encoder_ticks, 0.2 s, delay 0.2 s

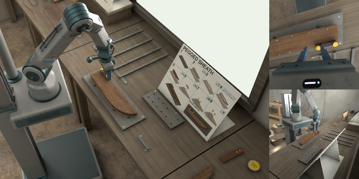R joints 33 34 45 136 -53 30 -127, 400 38 888, 0 0 -100, -6 100 0, 44. Torso joints 553. Base. Camera 106 -1191 2190, 23 62 -75, 94 -35 -1
2425,2432,2566,3599,1440,2386,608,44,553,0,0,2048

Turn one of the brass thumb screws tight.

2442,2459,2611,3591,1401,2415,454,35,553,0,0,2048
